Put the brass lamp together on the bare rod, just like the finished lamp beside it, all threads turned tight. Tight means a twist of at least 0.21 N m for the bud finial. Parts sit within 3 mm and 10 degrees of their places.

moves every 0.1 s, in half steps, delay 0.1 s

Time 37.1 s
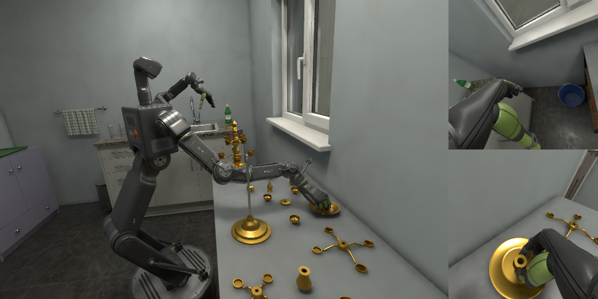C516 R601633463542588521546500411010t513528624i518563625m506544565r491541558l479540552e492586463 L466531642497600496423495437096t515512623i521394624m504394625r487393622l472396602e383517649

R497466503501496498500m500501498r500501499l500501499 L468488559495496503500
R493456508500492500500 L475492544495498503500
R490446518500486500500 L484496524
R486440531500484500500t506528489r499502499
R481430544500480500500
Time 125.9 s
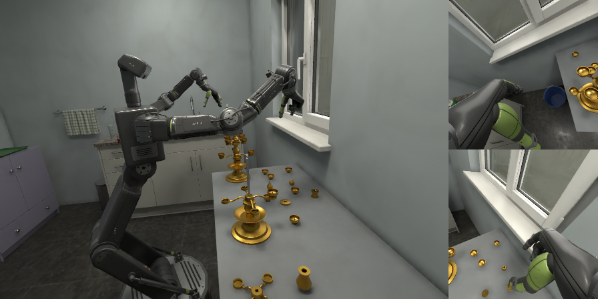C516 R573535513482594529582498557041t515508625i515585625m507543574r490540566l479539560e504532456 L479528621492599493413490452096t515512623i521394624m504394625r487393622l472396602e398517628

B529559487
B527557488
B526554489
B524550490
B522546490
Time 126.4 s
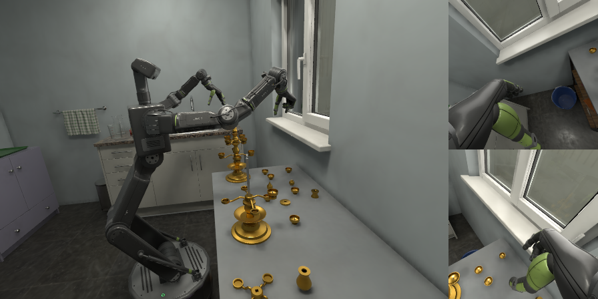C516 R573535539484594529585498553041t515508625i515585625m507543574r490540566l479539560e501532486 L484529652492599493411490456096t515512623i521394624m504394625r487393622l472396602e404517662

B520542491
B519538492
B517533493
B514529493
B511524495
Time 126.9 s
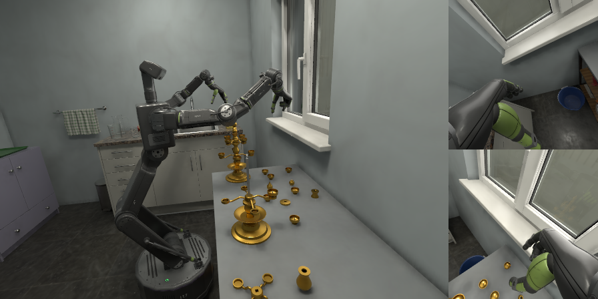C516 R574535557484594530586498550041t515508625i515585625m507543574r490540566l479539560e501532507 L488529672492599493409490459096t515512623i521394624m504394625r487393622l472396602e409517687

B509519496
B506513497
B504508498
hold
hold
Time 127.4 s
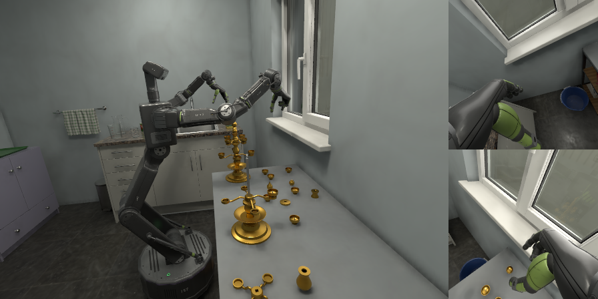C516 R574535563485594530587498549041t515508625i515585625m507543574r490540566l479539560e500532515 L490528680492599494409490460096t515512623i521394624m504394625r487393622l472396602e411517697

hold
hold
hold
hold
hold
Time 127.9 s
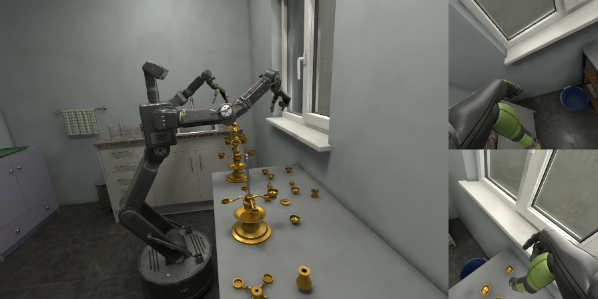C516 R574535562485594530587498549041t515508625i515585625m507543574r490540566l479539560e500532516 L490528679492599494409490460096t515512623i521394624m504394625r487393622l472396602e411517697

hold
hold
R497506491500506500500
R497518484500510500500
R499536472500514500500
R502550461500514500500
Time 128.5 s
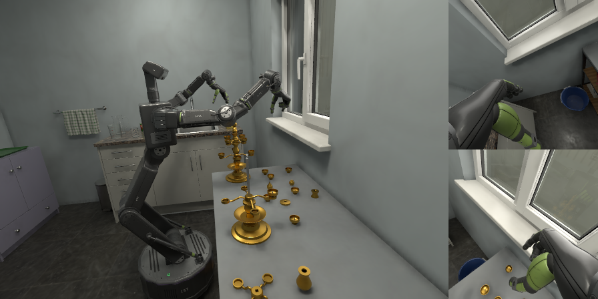C516 R574537561486594531589498546041t515508625i515585625m507543574r490540566l479539560e500534514 L490528679492599494409490460096t515512623i521394624m504394625r487393622l472396602e411517697

R502564450500516500500
R501574446500516500500
R502580442500516500500
R502580442501516503500
R502580442499516502500
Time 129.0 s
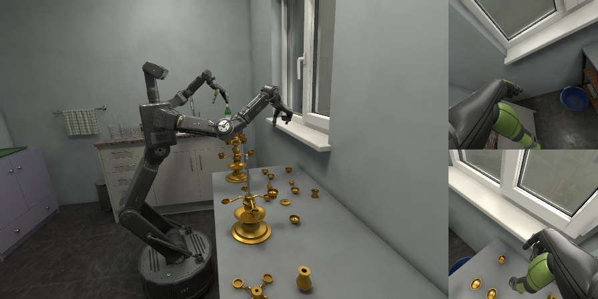C516 R576555548491594532595498533041t515508625i515585625m507543574r490540566l479539560e496550502 L490528679492599494409490460096t515512623i521394624m504394625r487393622l472396602e411517697

R502580442500518500500
R502580442500518500500
R502580442500520500500
R502580442500520500500
R503580440500520500500
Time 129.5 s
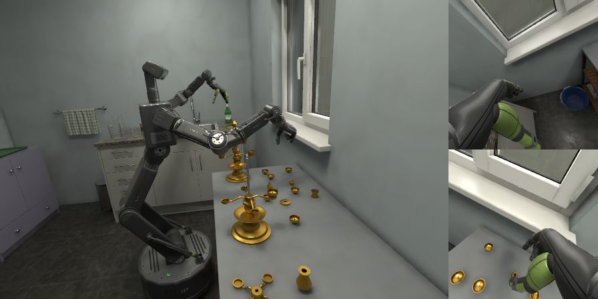C516 R577578532495594534599499516041t515508625i515585625m507543574r490540566l479539560e488562491 L490528679492599494409490460096t515512623i521394624m504394625r487393622l472396602e411517697

R503578440500520500500
R503578440500522500500
R503578438500520500500
R503576440498520499500
R504576442498520499500
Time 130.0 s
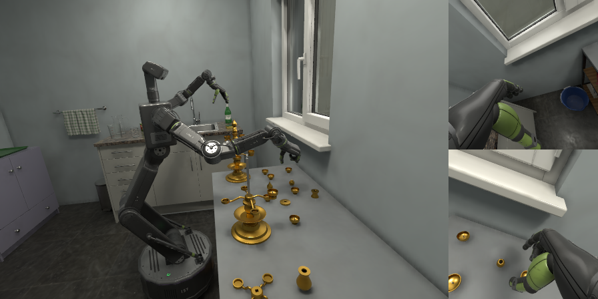C516 R579600516501594535600499497041t515508625i515585625m507543574r490540566l479539560e480570485 L490528679492599494409490460096t515512623i521394624m504394625r487393622l472396602e411517697

R503574446500520500500
R502566454500518500500
R503558465500516500500
R502546480498514499500
R501532490498512499500
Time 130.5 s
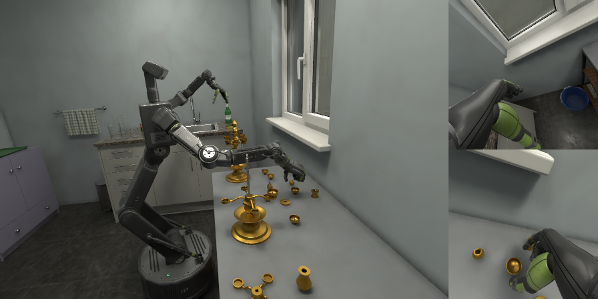C516 R581619502507594534598500480041t515508625i515585625m507543574r490540566l479539560e477575486 L490528679492599494409490460096t515512623i521394624m504394625r487393622l472396602e411517697

R499516497
hold
hold
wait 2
R497496501
R497494503
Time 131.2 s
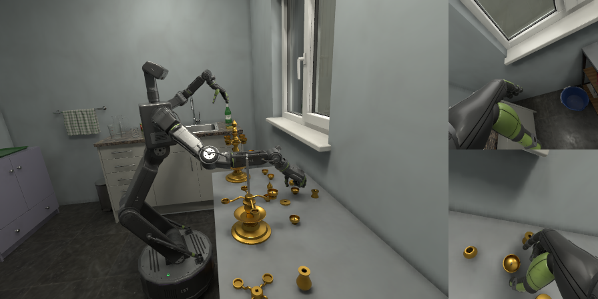C516 R582624501509594533597500475041t515508625i515585625m507543574r490540566l479539560e477576487 L490528679492599494409490460096t515512623i521394624m504394625r487393622l472396602e411517697

hold
R497496501500502500500
hold
hold
R499510508t500504500i501495500
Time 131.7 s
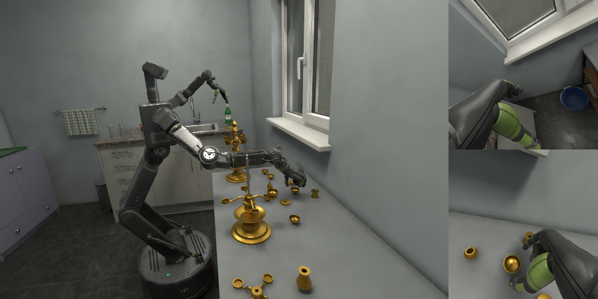C516 R582624501509594533597500474041t515508625i515585625m507543574r490540566l479539560e477576487 L490528679492599494409490460096t515512623i521394624m504394625r487393622l472396602e411517697

R501522517499498497500
R501530517i500495500
R500528513t500503500i500495500
R500520506t500503500i500495500
R499512504t500503500i500495500
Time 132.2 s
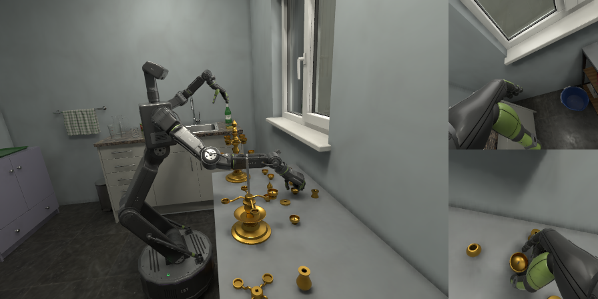C516 R582631504509594532597499475033t515513625i515578625m507543574r490540566l479539560e478578490 L490528679492599494409490460096t515512623i521394624m504394625r487393622l472396602e411517697

R497502501501500498500t500504500i500495500
Rt500504500i500495500
Rt500504500i500495500
Rt500505500i500495500
Rt500501500i500499500
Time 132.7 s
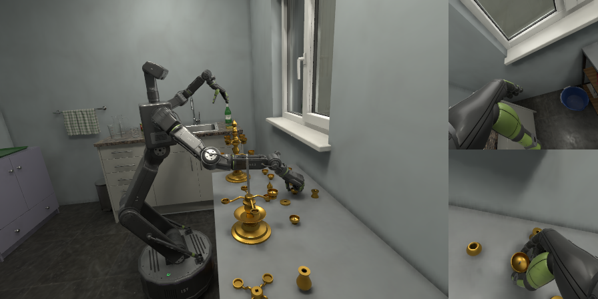C516 R582632504510594533597498475024t515518625i515571626m507543574r490540566l479539560e478578491 L490528679492599494409490460096t515512623i521394624m504394625r487393622l472396602e411517697

Rt500505499i501495499r500500499l500500499
Rt500510498i501490497m500500497r500500497l500500498
Rt500513498i501487497l501500497
Rt501513498m500500497r500500497
Rt501514497i502487497m500500497r500500497l501501497
Rm500500497r500500497
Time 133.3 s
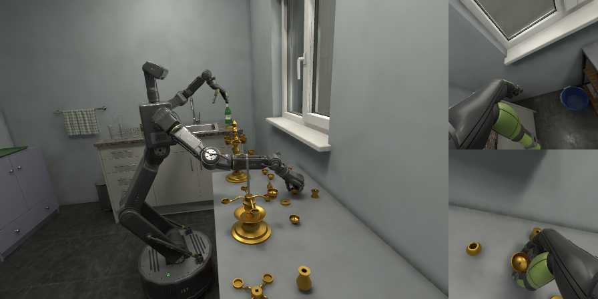C516 R582632504510594533597498475022t515519624i515569625m507544571r490540563l479539557e478578491 L490528679492599494409490460096t515512623i521394624m504394625r487393622l472396602e411517697

Rt501513498m500500497r500500497l500500498
Rm500500497r500500497l500500498
R497494501
R497490501m500500497r500501498l500501498
R498486499
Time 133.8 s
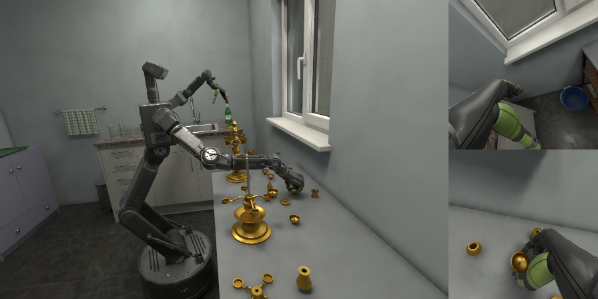C516 R582632505510594533597498475022t515519624i516569625m507544566r491540559l479540553e478578491 L490528679492599494409490460096t515512623i521394624m504394625r487393622l472396602e411517697

R496484499
R497482501i501487497m500501499r499501499l500501499
R496478501e501492490
R494470498500502500500
R489460494500504500500r500501499l500501499
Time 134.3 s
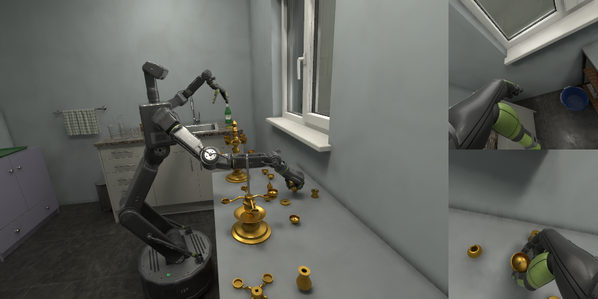C516 R582628504510594533597498475022t515519624i515569625m507544563r490541557l479541551e477577489 L490528679492599494409490460096t515512623i521394624m504394625r487393622l472396602e411517697

R475452488500508500500
R459444476500510500500
R442442464500512500500
R431442454499512502500
R420448449501512503500
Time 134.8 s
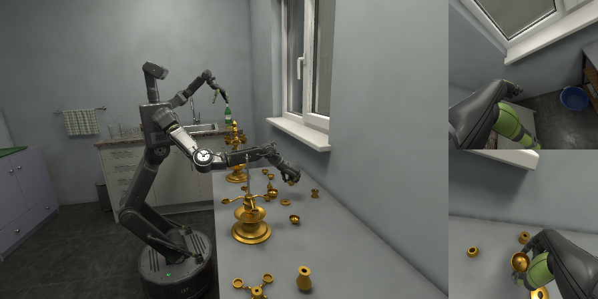C516 R573614498513594531594498467023t515519624i515569625m507545563r490542556l478542551e466575473 L490528679492599494409490460096t515512623i521394624m504394625r487393622l472396602e411517697

R416452447502512501500
R412456448502512501500
R412458448499512502500
R413458451499512502500e421480458
R412456453501512503500
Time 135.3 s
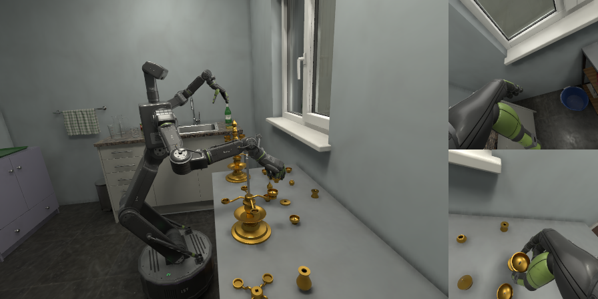C516 R553604485516594530590498457023t515519624i515569625m507545563r490542556l478542551e449567457 L490528679492599494409490460096t515512623i521394624m504394625r487393622l472396602e411517697

R411456450502512501500
R410458447500514500500
R410462446499516502500
R411464444499516502500
R413470438501516503500
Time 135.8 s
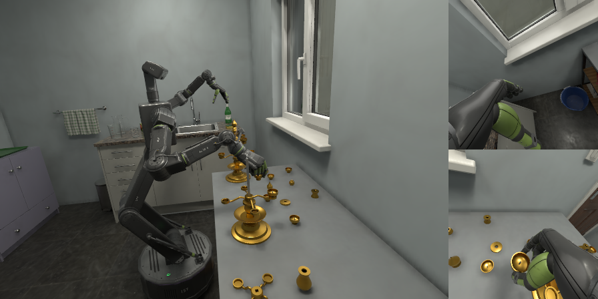C516 R530593472520594528584498446023t515519624i515569625m507545563r490542556l478542551e428572454 L490528679492599494409490460096t515512623i521394624m504394625r487393622l472396602e411517697

R415476432501516503500
R415482430500514500500
R417486427500514500500e432512516
R419490425501516503500e438506516
R422492424501516503500e444504517
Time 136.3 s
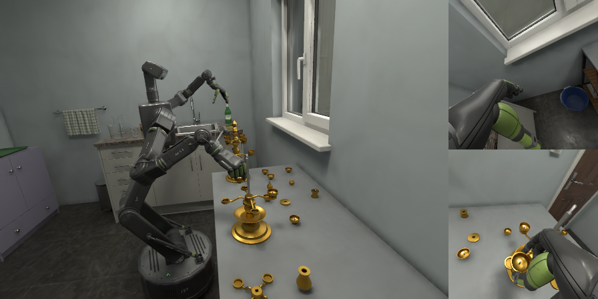C516 R505587451523594525575499433023t515519624i515569625m507545563r490542556l478542551e406577459 L490529679492599494409490460096t515512623i521394624m504394625r487393622l472396602e411518696

R425496427500516500500e450504519
R430502431500516500500
R442506439500516500500
R453510451500514500500
R470514469499512502500
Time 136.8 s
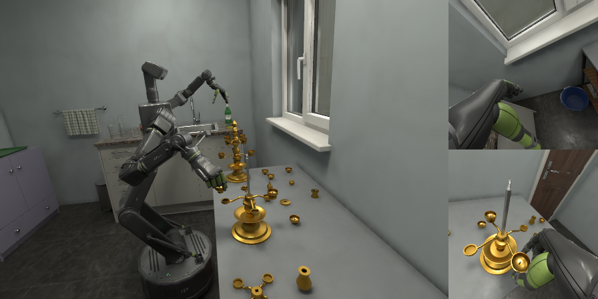C516 R488588433527594522564500423023t515519624i515569625m507545563r490542556l478542551e395579464 L490528679492599494409490460096t515512623i521394624m504394625r487393622l472396602e411518696

R486516485499510502500
R497512495500506500500
R500502500
hold
hold
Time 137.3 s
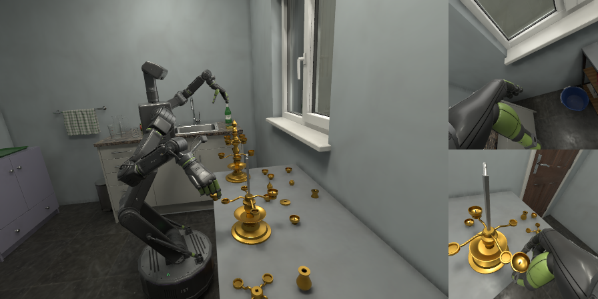C516 R485591429528594521559500419023t515519624i515569625m507545563r490542556l478542551e394580466 L490528679492599494409490460096t515512623i521394624m504394625r487393622l472396602e411518696

R509498505
R519498506
R529500507
R532502511
R529504509
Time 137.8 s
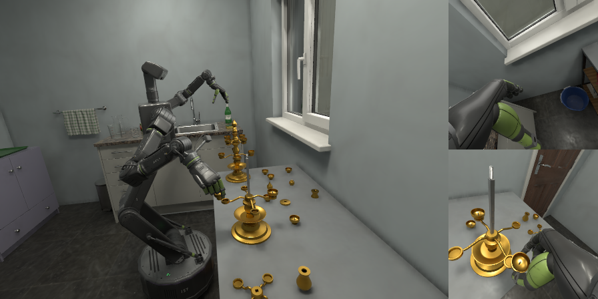C516 R490591430528594521559500419023t515519624i515569625m507545563r490542556l478542551e397580464 L490528679492599494409490460096t515512623i521394624m504394625r487393622l472396602e411518696

R523504507502500501500
R513506504
R504506501
R497510501
R497514503
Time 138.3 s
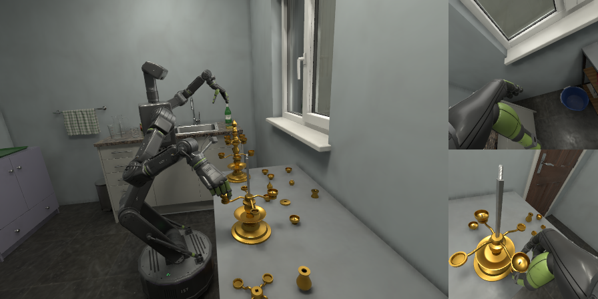C516 R494594432527594522559501419023t515519624i515569625m507545563r490542556l478542551e400580463 L490528679492599494409490460096t515512623i521394624m504394625r487393622l472396602e411518696

R497512501
R497508501
R497504501
hold
hold
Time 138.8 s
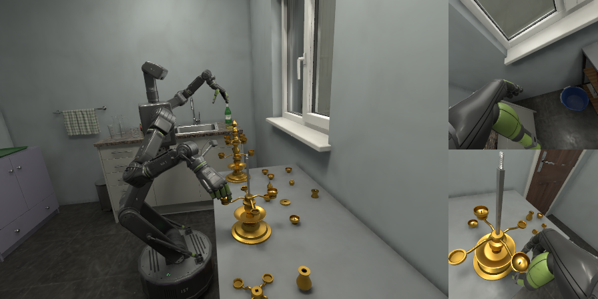C516 R494597432527594522559501419023t515519624i515569625m507545563r490542556l478542551e400582465 L490528679492599494409490460096t515512623i521394624m504394625r487393622l472396602e411518696

hold
hold
R499500502
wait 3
Rt500507499i501493499
Rt499500500i500499500
Rt500498500i500502500
Rt500496500i500504500
Rt500491500i500512500m500499503r500499502l500499501
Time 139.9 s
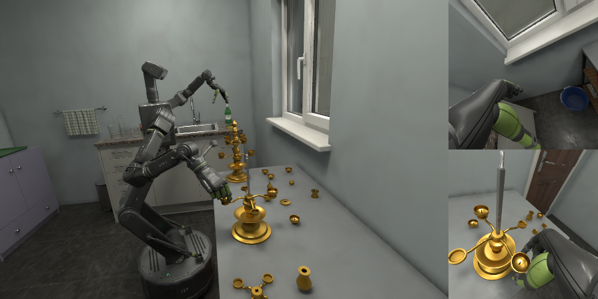C516 R494597432527594522559501419025t515517625i515571625m507545563r490542556l478542551e400582465 L490528679492599494409490460096t515512623i521394624m504394625r487393622l472396602e411518696

Rt500489500i500514500m500500506r500497503l501497503
Rt500494500i500510500m500499507r500499506l500499504
Rm499500506r500500504l500499503
Rm499500505r500500503l500499505
Rr500500502
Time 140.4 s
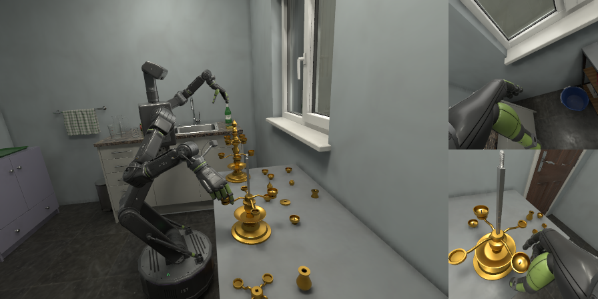C516 R494597432527594522559501419042t515508625i515585626m506543571r490540561l478540555e400582465 L490528679492599494409490460096t515512623i521394624m504394625r487393622l472396602e411518696

Rm500500502r500500502l501500504
Rr500500502
R498494499r500500502
R496484499r500500502
R499472504
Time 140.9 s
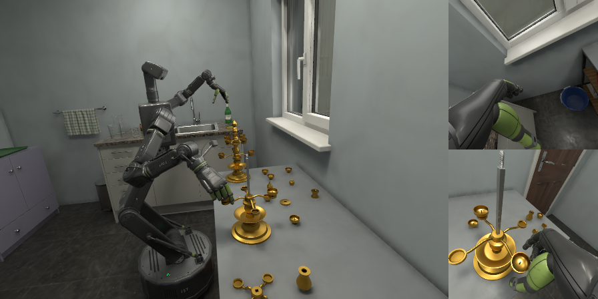C516 R494597432527594522559501419042t515508625i515585626m506544574r490540565l479539560e400582465 L490528679492599494409490460096t515512623i521394624m504394625r487393622l472396602e411518696

R505462510
R513458519498498499500
R522460528e519482481
R526468531500498500500
R520476528500496500500
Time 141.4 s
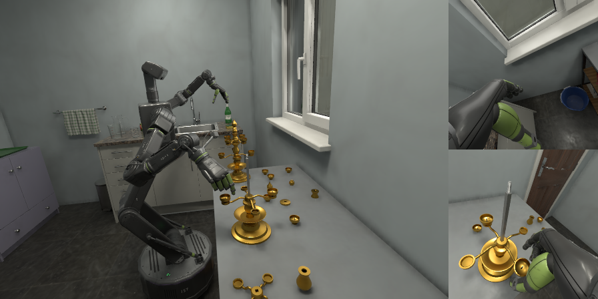C516 R497588435527594521560501420042t515508625i515585626m506544574r490540566l479539560e403579461 L490528679492599494409490460096t515512623i521394624m504394625r487393622l472396602e411517696

R513484519
hold
hold
R497498501
hold
B499498499
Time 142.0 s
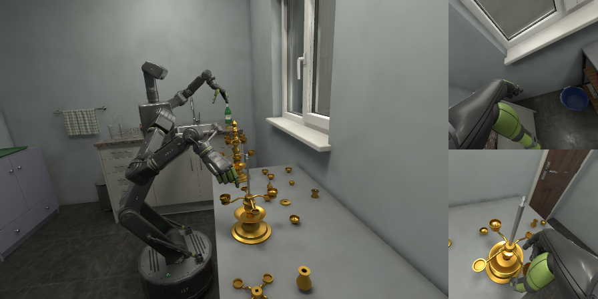C516 R500585439527594522561501421042t515508625i515585626m506544574r490540566l479539560e406577459 L490528679492599494409490460096t515512623i521394624m504394625r487393622l472396602e411517696

B498491497
B496481494
B493470492
B491461489
B489454486
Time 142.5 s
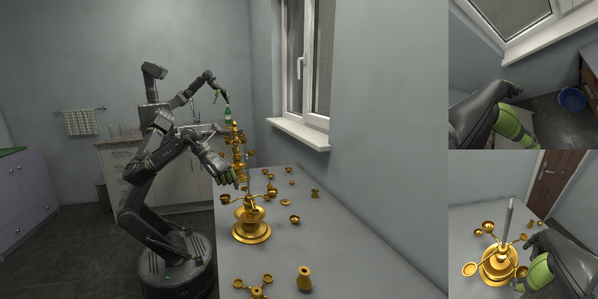C516 R499584429527594521560500420042t515508625i515585626m506544574r490540566l479539560e405577447 L493529669492599493408490462096t515512623i521394624m504394625r487393622l472396602e416517684

B488449484
B487445483
B486443483
B486443483
B487445483
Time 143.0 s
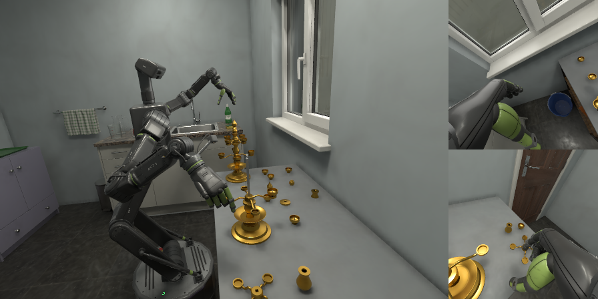C516 R494585392529594519555501416042t515508625i515585626m506544574r490540566l479539560e401577416 L503528632491599494406490468096t515512623i521394624m504394625r487393622l472396602e427518652

B488448484
B489453486
B490460488
B492469490
B495478493
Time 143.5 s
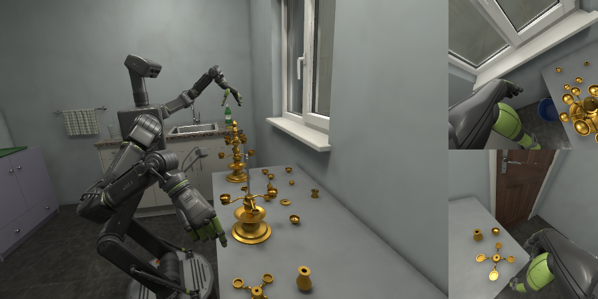C516 R488585362530594518551501414042t515508625i515585626m506544574r490540566l479539560e397577395 L510528601491599495404490472096t515512623i521394624m504394625r487393622l472396602e434518629

B497488496
B499494498
B499492498
B499483495
B498473492
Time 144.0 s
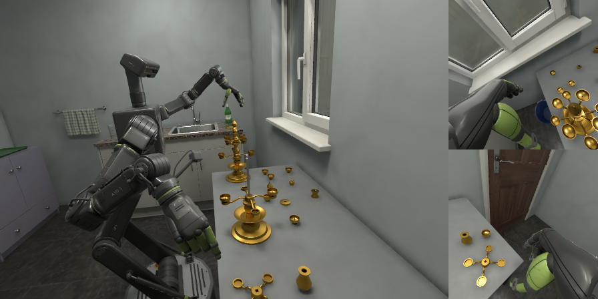C516 R486584354530594517549500413042t515508625i515585626m506544574r490540566l479539560e395577385 L511529593491599494404490474096t515512623i521394624m504394625r487393622l472396602e437518619

B497463489
B496455487
B496449485
B496446484
B495444484
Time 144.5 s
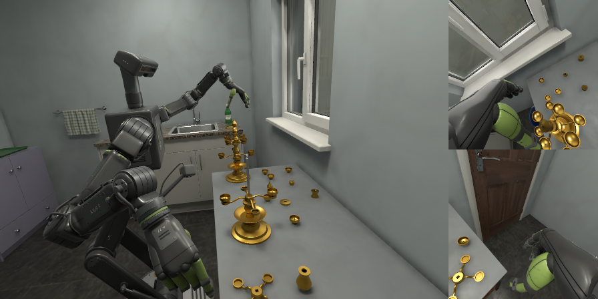C516 R483585330531594516545501411042t515508625i515585626m506544574r490540566l479539560e394577367 L518528566491599496403490478096t515512623i521394624m504394625r487393622l472396602e444517599

B495443483
B495444483
B495446484
B496451485
B497457487
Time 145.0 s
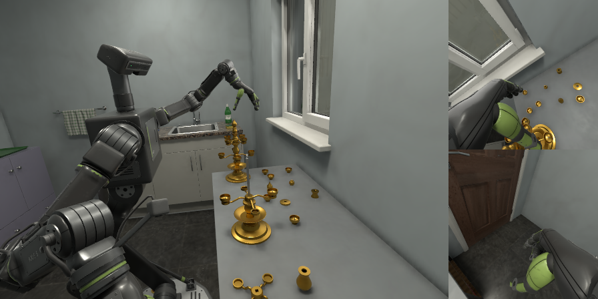C516 R475585291532594514539501408042t515508625i515585626m506544574r490540566l479539560e389577332 L527528525490599496402490485096t515512623i521394624m504394625r487393622l472396602e456518560

B497464489
B497472492
B498482495
B500492498
hold
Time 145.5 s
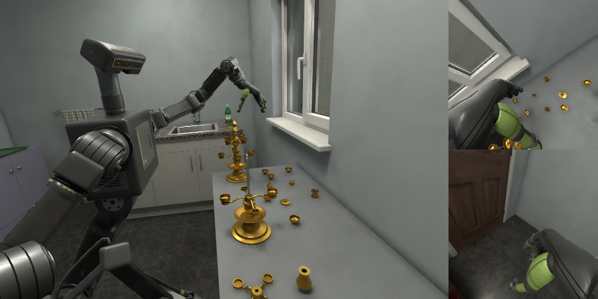C516 R471585274532594513536501407042t515508625i515585626m506544574r490540566l479539560e386577320 L530528506490599497401490488096t515512623i521394624m504394625r487393622l472396602e459518546

hold
hold
hold
hold
hold
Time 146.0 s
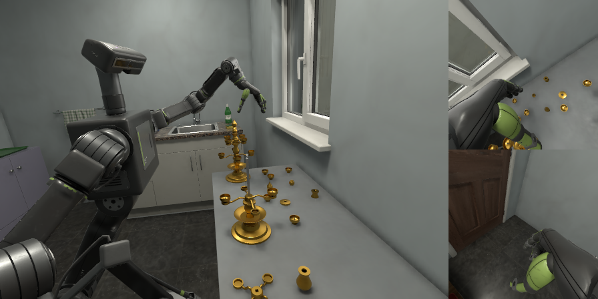C516 R471584274532594513536501407042t515508625i515585626m506544574r490540566l479539560e386577320 L530529507490599496401490488096t515512623i521394624m504394625r487393622l472396602e459518546

hold
hold
R511500516
R528506530
R543510543
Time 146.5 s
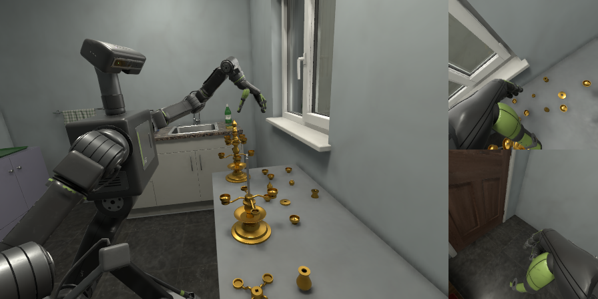C516 R473585276532594513536501407042t515508625i515585626m506544574r490540566l479539560e387578319 L530528506490599496401490488096t515512623i521394624m504394625r487393622l472396602e460517545

R552516555
R562520567
R569524573
R572526576e543496478
R572530576498500499500
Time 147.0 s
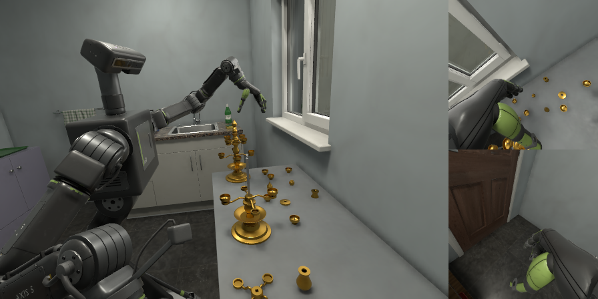C516 R487590290532594513536501407042t515508625i515585626m506544574r490540566l479539560e394579317 L530528506490599497401490488096t515512623i521394624m504394625r487393622l472396602e459517545

R570532575
R568536575
R566538576
R566540576
R566540576
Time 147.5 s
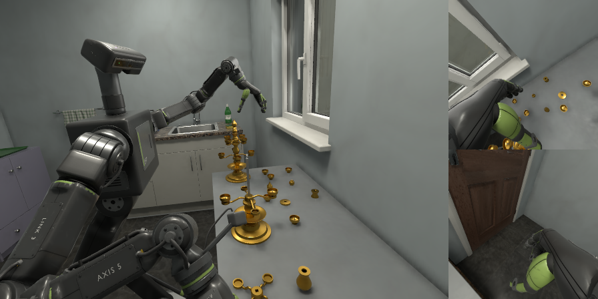C516 R507600310532594512536500407042t515508625i515585626m506544574r490540566l479539560e410578312 L530528506490599497401490488096t515512623i521394624m504394625r487393622l472396602e460518545

R565540578e582518514
R563540577
R563540577500498500500
R565540578
R563540577
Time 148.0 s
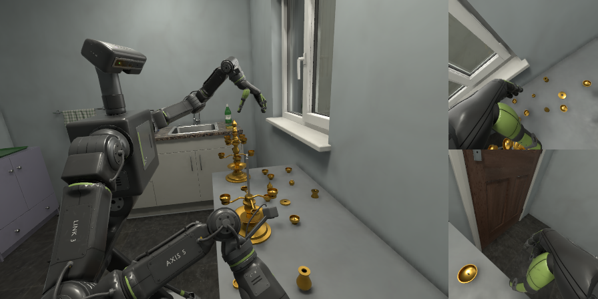C516 R525611331532594513536500407042t515508625i515585626m506544574r490540566l479539560e432585318 L530528506490599497401490488096t515512623i521394624m504394625r487393622l472396602e459517545

R556538567
R546534553498500499500
R532532536
R522528522
R510514509
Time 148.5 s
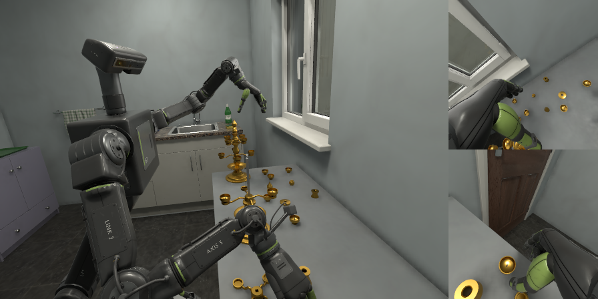C516 R540622347532594512536499407042t515508625i515585626m506544574r490540566l479539560e446593333 L530529506490599496401490488096t515512623i521394624m504394625r487393622l472396602e459517546

R501502503
R498498499
hold
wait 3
R497498497
hold
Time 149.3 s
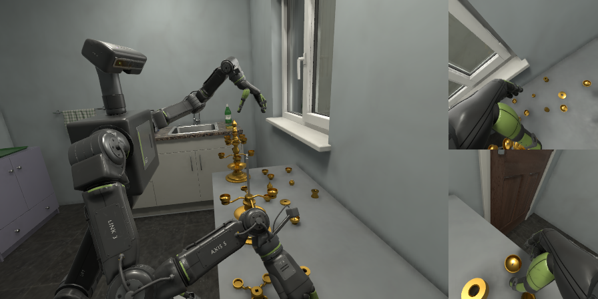C516 R541624348532594512536500407042t515508625i515585626m506544574r490540566l479539560e447594335 L530528506490599496401490488096t515512623i521394624m504394625r487393622l472396602e459517546

R498496499
hold
hold
R506510502t500504500i500496500e506498500
R511524506501498498500
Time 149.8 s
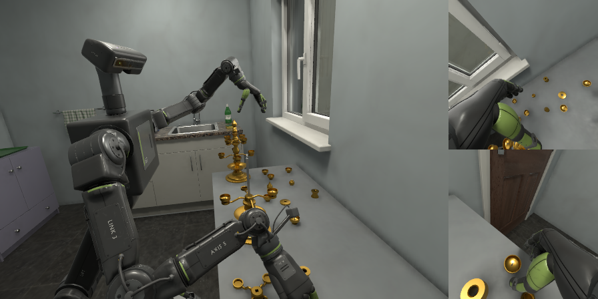C516 R541624348532594512536500407041t515508625i515585626m506544574r490540566l479539560e447594334 L530528506490599496401490488096t515512623i521394624m504394625r487393622l472396602e459517546

R511530504t500504500i500496500
R509530505t500503500i500495500
R505522504t500503500i500495500
R499512502t500503500i500495500
R498504499t500504500i500494500
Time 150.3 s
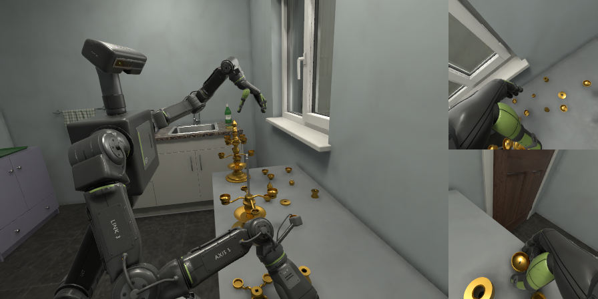C516 R544632349532594513537500407032t515514625i515578626m506544574r490540566l479539560e448595337 L530528506490599496401490488096t515512623i521394624m504394625r487393622l472396602e459517545

Rt500504500i500494500
Rt500504500i500494500
Rt500504500i500494500
Rt500502499i500497499
Rt501507499i501493498m500500499r500500499l500500499
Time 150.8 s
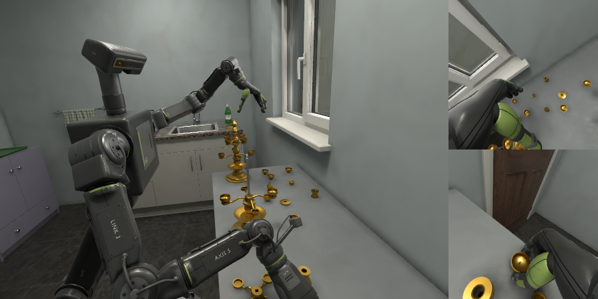C516 R544632349532594513537500407025t515517625i515571626m506544574r490540566l479539560e448595337 L530528506490599496401490488096t515512623i521394624m504394625r487393622l472396602e459517545

Rt501512498i501489497m500500497r500500497l500500497
Rt501514498i501487497
Rm500500497r500500497l501500497
Rm500500497r500500497
Rm500500497r500500497l501501498
